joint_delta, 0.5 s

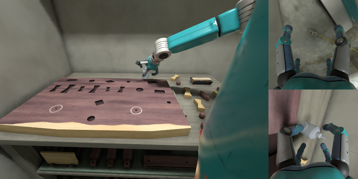R joints 14 80 -38 94 28 -45 124, 467 -634 886, 58 -41 -71, 1 -86 51, 70, tips 0 -42 123, 41 0 123, 0 41 123, -41 0 123. L joints -8 34 -66 56 -164 22 -38, 44 375 464, 0 0 -100, 0 -100 0, 126, tips 0 73 123, 73 0 123, 0 -73 123, -73 0 123. Torso joints 508. Base. Head -52 30. Camera 131 -71 1126, 53 -68 -50, -79 -61 0

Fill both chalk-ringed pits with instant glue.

R533447483411501534457501t500500500i500500500m500500500r500500500 B500500500
